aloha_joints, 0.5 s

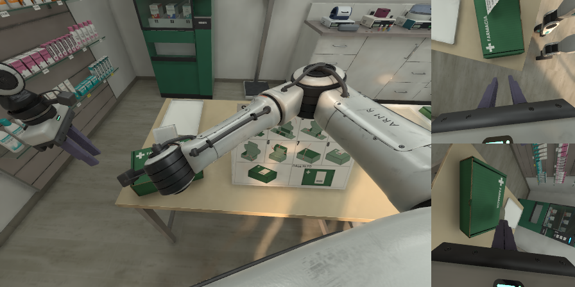R joints 88 12 -101 117 33 -96 16, 496 12 986, 78 2 -62, 62 2 78, 0. L joints 85 45 -81 80 92 -90 -53, 543 255 962, 1 -14 -99, -100 -3 0, 31. Torso joints 390. Base. Head -17 48. Camera 146 -22 1357, 64 -20 -74, -29 -96 0
[1.484, 0.779, -1.421, 1.394, 1.605, -1.563, -0.932, 0.24, 1.527, 0.203, -1.759, 2.042, 0.579, -1.667, 0.277, 0.00, 0.390, 0.000, 0.000, 0.000, -0.295, 0.838]

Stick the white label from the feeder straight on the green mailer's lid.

[1.484, 0.779, -1.420, 1.393, 1.606, -1.563, -0.933, 0.24, 1.500, 0.153, -1.806, 1.991, 0.482, -1.667, 0.312, 0.00, 0.390, 0.000, 0.000, 0.000, -0.293, 0.836]
